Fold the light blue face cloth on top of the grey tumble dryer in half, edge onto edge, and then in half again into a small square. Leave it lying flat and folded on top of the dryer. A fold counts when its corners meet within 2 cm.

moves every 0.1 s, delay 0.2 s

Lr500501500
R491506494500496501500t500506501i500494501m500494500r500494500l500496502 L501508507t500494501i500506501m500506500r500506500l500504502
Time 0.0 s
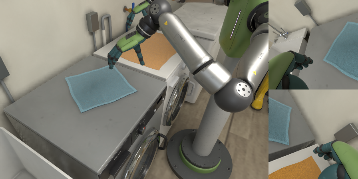C540 R508607519501600500400501495096t515488623i521606624m504606625r487607622l472604602e579582590 L493598406500600500600500505096t515512623i521394624m504394625r487393622l472396602e568588349

R477516486500489501500t500511501i500489501m500488500r500488500l500491504 L504519518500500501500t500489501i500511501m500512500r500512500l500509504
R468523481499486501500t500511501i500488501m500488500r500488500 L505528525500500502500t500489501i500512501m500512500r500512500
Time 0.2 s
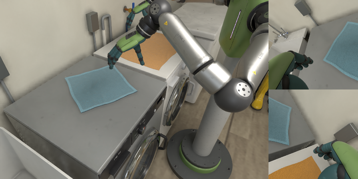C540 R508607519500600500400500494096t515488623i521606624m504606625r487607622l472604602e579582590 L493598407499600500600501505096t515512623i521394624m504394625r487394622l472396602e568588349

R467524480499485502500t500512500i500488500m500488500r500488500 L505529526t500487500i500512500m500512500r500512500
R469524481499486503500t500512500i500489500m500488500r500488500l501495503 L505528524500499502500t500488500i500511500m500512500r500512500l501505503
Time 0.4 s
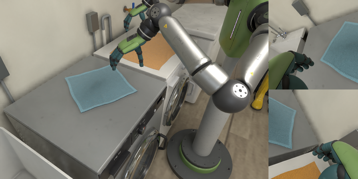C540 R502611515500600500401500485087t515496624i521597626m504598625r488598622l472598605e577584587 L494604411499600500600501505087t515504624i521403626m504402625r487402622l472402605e567590350

R471524482499487503500t500512500i500489500m500488500r500488500l501491503 L505528523t500488500i500511500m500512500r500512500l501510503
R473523483500488502500t500513500i500489500m500488500r500488500l501486503 L504527522500500501500t500487500i500511500m500512500r500512500l501514503
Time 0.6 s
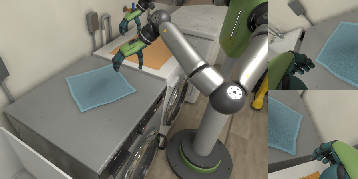C540 R495616511499600499403498474074t515502624i521590626m504592625r488592622l472596606e574586583 L495610417497600500600503505073t515497624i521410626m504409625r488409622l472404606e567594352

R475522485500489502500t500511500i500488500m500488500r500488500l500484501 L504527520500500501500t500489500i500512500m500512500r500512500l500516501
R477521486499490502500t500510500i500489500m500488500r500489500l500488500 L503526518t500490500i500511500m500512500r500511500l500512500
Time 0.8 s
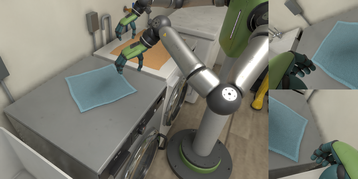C540 R489622507497600498406497465059t515510624i521583626m504584625r488584622l473590609e571589580 L496616422496600500600504506059t515490624i521417626m504416625r488416622l473411609e566597354

R479521488499492501500t500508500i500494500m500495500r500495500l500491500 L503525516500500501500t500492500i500506500m500505500r500505500l500504500
R481521489500493501500t500502500i500496500m500496500r500496500 L503525514t500498500i500504500m500504500r500504500l500504500
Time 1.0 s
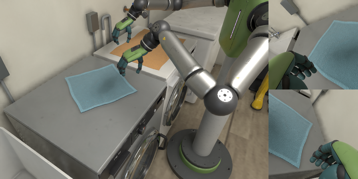C540 R484626504496600498410496458044t515517624i521576626m504576625r488576622l473579609e569591575 L497622426496600500600504506044t515483624i521424626m504424625r488424622l473421609e566601357

R483521490500494502500t500503500 L503525513500500501500t500497500
R485520491500495501500i500497500 L503524512t500498499i500503499e501509506
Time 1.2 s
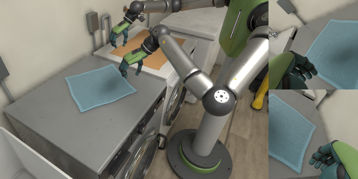C540 R479631501496600497412495453036t515521624i521572626m504572625r488573622l473574609e567592571 L497627429495600500600505506036t515478624i521428626m504428625r488428622l473424609e566604359

R486519491500495501500t501508498i500495499m500497499 L502523512t500492498i500505499m500503499
R486519491499495501500t500502500i500499500m500499500 L502523511500500501500t500499500i500499500m500501500
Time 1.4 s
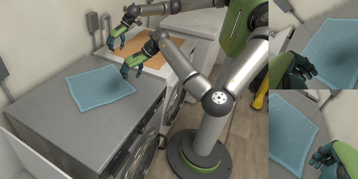C540 R476635499495600497414494449034t515522624i521570626m504571625r488571622l473573609e565594568 L498632432494600500600506506034t515478624i521430626m504429625r488429622l473426609e566607361

R488519493499496501500t500499500i500502500 L502523509i500498501m500499500
R490518494m500501500 L502522508m500499500
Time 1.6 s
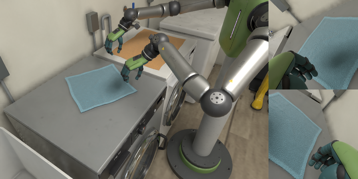C540 R473639497495600497417494445028t515526624i521568625m504570625r488571622l473573609e563595564 L498637434494600500600506506028t515474623i521432625m504431625r488429622l473427609e567608362

R492517494500498501500m500501500e496502489 L502522507m500499500
R494513497 L501516505t500501500
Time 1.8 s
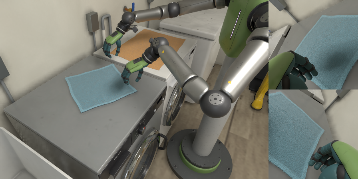C540 R470643496495600496418493443030t515524624i521569625m504570625r488571622l473573609e562597561 L498642436493600499600507506031t515476624i521430626m504430625r488429622l473427609e567611363

hold
R500501500 L500501500
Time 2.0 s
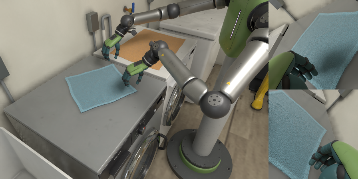C540 R468647494494600496419493442032t515523624i521571625m504570625r488571622l473573609e561598558 L499647438494600499600507506032t515476624i521429626m504430625r488429622l473427609e568613365

hold
hold
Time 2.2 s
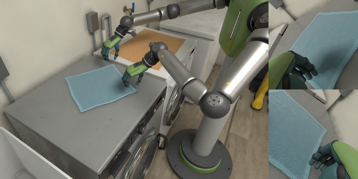C540 R468648494494600496419493442032t515523624i521571625m504570625r488571622l473573609e561598557 L499648438493600499600507506032t515477624i521429626m504430625r488429622l473427609e568614365

R500507501500499500500 L500506502500498500500
R499517502500497500500 L499516506500496500500
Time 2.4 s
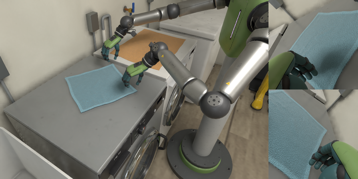C540 R468648494494600496419493442032t515523624i521571625m504570625r488571622l473573609e561598557 L499648438493600499600507506033t515477624i521429626m504430625r488429622l473427609e568614365

R499521501500497500500 L498521506500497500500
R499519500500498500500 L499520503
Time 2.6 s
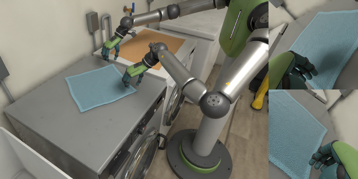C540 R468650495494600496420493441032t515523624i521571625m504570625r488571622l473573609e561598557 L499650439493600499599507508033t515477624i521429626m504430625r488429622l473427609e568614366

R500516500 L500516501500499500500
R501515500 L500514500e502502500
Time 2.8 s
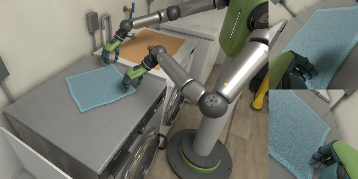C540 R468654495494600495421493439032t515523624i521571625m504570625r488571622l473573609e561600556 L498654440493600499599507510033t515477624i521429626m504430625r488429622l473427609e569617368

R500510500 L500509500
hold
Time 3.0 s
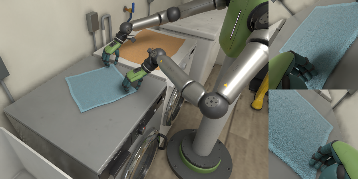C540 R468658495494600495421493439032t515523624i521571625m504570625r488571622l473573609e562602555 L498657440493600499599507510033t515477624i521429626m504430625r488429622l473427609e569618369

Li500500499
Rt500501500
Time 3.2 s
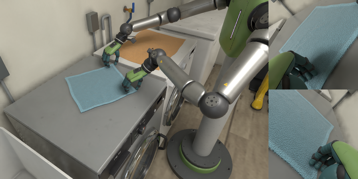C540 R468658495494600495421492439033t515523624i521571625m504570625r488571622l473573609e562602554 L498657440493600500599507510033t514477624i521429626m504430625r488429622l473427609e569618368

Rt500500501i500499500r500499500 Lt501501501i500502500r500501500
Rt500504500i500495500m500495500r500495500l500496500 Lt501497500i500504500m500505500r500505500l500505500
L500505500
Rt500505500i500495500m500495500r500495500l500495500 Lt501496500i500505500r500505500l500505500
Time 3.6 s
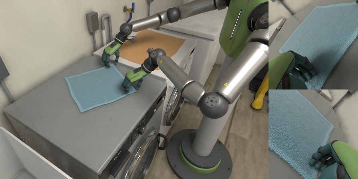C540 R468658495494600496421493439033t515523624i521571625m504570625r488571622l473573609e562602554 L498657440494600500599506510033t514477624i521429625m504430625r488430622l473427609e569618368

Rt500505500i500494500m500495500r500495500l500495500 L499505499i500505500m500505500r500505500l500505500
Rm500495500r500495500l500495500 L499505499i500505500r500505500l500505500
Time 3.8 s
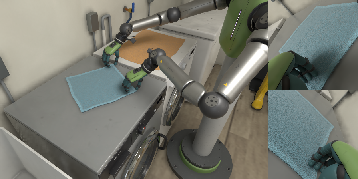C540 R468658495494600496421493439029t515523624i521567626m504567625r488567622l473570609e562602554 L498657440494600500599506510029t514476624i521432625m504433625r488433622l472430609e569618368

R499506500t500507500i500494500m500495500r500495500l500494500 Lt501495500i500506500m500504500r500505500l500505500
Ri500494500m500495500r500494500l500494500 Li500505500m500505500r500505500l500505500
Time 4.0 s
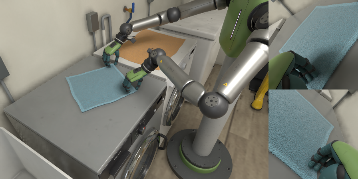C540 R468658495495600496421493439027t515523625i521565626m504565625r488565622l473567609e562602554 L498657440494600500599506510027t514476624i521434626m504435625r488436622l472433609e569618368

R499506499t500508500i500494500m500495500r500495500l500494500 L499505499t501494500i500506500r500505500l500505500
Rt500508499i500493499m500495500r500494500l500494500 Lt501493500i500507500m500505500r500505500l500505500
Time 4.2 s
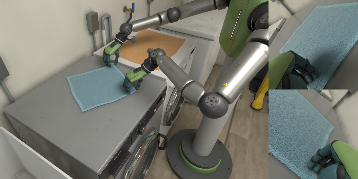C540 R468658495495600496421493439023t515524625i521562626m504562625r488561622l473564609e561602554 L498657440494600500599506510025t514477624i521437626m504437625r488439622l472436609e569618368

Rt500509499i500493499m500495500r500494500l500494500 L499505499t501493500i500507500m500505500r500505500l500505500
Rt500509499i500494500m500495500r500494500l500494500 Lt500492499i500507499m500505500r500505500l500505500
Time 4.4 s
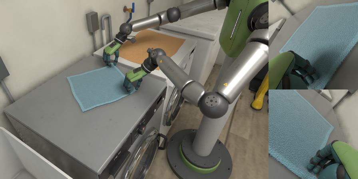C540 R468658494495600496421493439017t515526625i521558626m504559625r488558622l472560610e561602554 L498657440494600500599506510020t514475625i521440626m504440625r488442622l472439609e569618368

Ri500495500m500495500r500494500l500494500 L499505499t500492499i500508499m500505500r500505500l500505500
R499505500t500508500i500494499m500495500r500494500l500494500 Lt500493500i500507499m500505500r500506500l500505500
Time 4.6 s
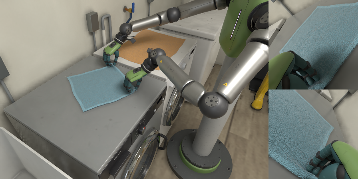C540 R468658494494600496421493439011t515529625i521555625m504556625r488554622l472556610e561602553 L498657440494600500599506510015t515473625i521443626m504443625r488445622l472442609e569618369

Rt500509499i500494498m500494500 L500505499t500495500i500507498m500505500r500505500l500505500
Rt500505499m500494499 Lt500494500m500505500l501504500
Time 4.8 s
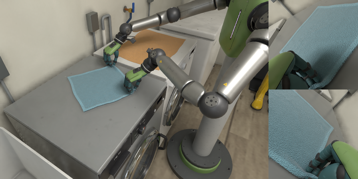C540 R467658494494600495421493439007t515531625i521553626m504553626r487551622l472553610e561602553 L497657440493600500599507510007t515468624i521446626m504446625r487448622l472445609e569618369

Rt502524492i498487495m500494497 Lm500505500
Rt504539483i497480491m501491495 Lt501488497i499506498m500502499
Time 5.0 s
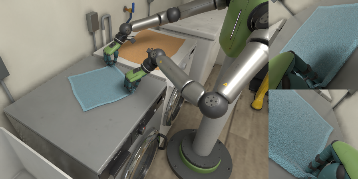C540 R467658494494600495421493439005t515531626i522551626m504551626r487547622l472549610e561602553 L497657440493600500599507510004t515467625i522449626m504448625r487451622l472448609e569618369

R500506501t506548475i496475487m501489493 L500506499t503471489i497515494m501507496l500501500
R502499501i497476487 L502499499t506458478i496523489m501511493
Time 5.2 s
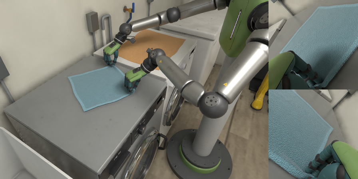C540 R467658494494600495421493439003t515531626i521550625m504549626r487547622l472549610e561602553 L497657440493600500599507510003t515467626i522449626m504450626r487452622l472450609e569618369

R505489502 L506489500t507456475i498525487m501512493
R509479503 L509480501
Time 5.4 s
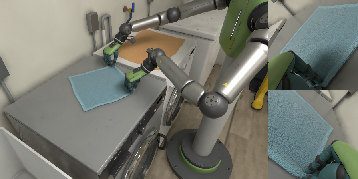C540 R467658494494600495421493439000t516533626i521549625m505549625r487547622l472549610e561602553 L497657440493600500599507510002t514466625i521449626m504450625r487453622l473451609e569618369

R511473503 L512474501i498525487
R513474503 L514473501t506457476
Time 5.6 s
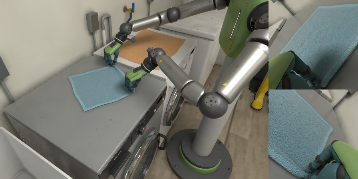C540 R468656494495600496421493439000t516535625i522549625m505549625r487547622l472549610e562602555 L498656440494600499599506510000t514465625i520450626m504450625r487453622l472451609e569617368

R515474503 L515474502m503511494
R518472503e506488520 L518473503e495492497
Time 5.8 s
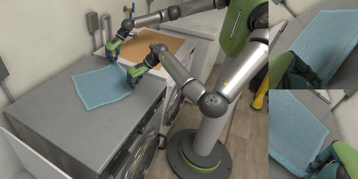C540 R471651495494600496421493439000t516535625i521550625m505549625r487547622l472549610e563600559 L501650441493600499599507510000t515464625i521449626m502451625r487453622l472451609e568616368

R521472503 L521473502500500500500
R524471503 L524471502
